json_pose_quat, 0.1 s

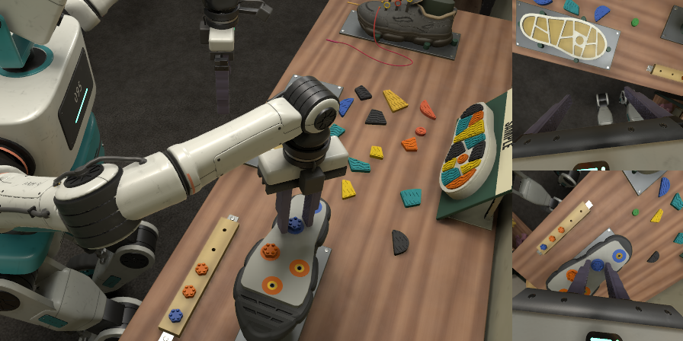R 551 -237 195, 0 0 -100, 95 32 0, 35. L 418 137 185, 0 0 -100, 0 -100 0, 128. Base. Camera 463 -767 897, 2 68 -74, 100 -1 2
{"right": {"position": [0.551, -0.237, 0.195], "rotation": [0.001, -0.584, -0.811, 0.000], "gripper": 0.035}, "left": {"position": [0.418, 0.137, 0.185], "rotation": [0.000, 1.000, 0.000, 0.000], "gripper": 0.128}, "base": [0.000, 0.000, 0.000]}

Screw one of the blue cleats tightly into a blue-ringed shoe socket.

{"right": {"rotation": [0.001, -0.363, -0.932, 0.001]}, "base": [0.000, 0.000, 0.001]}
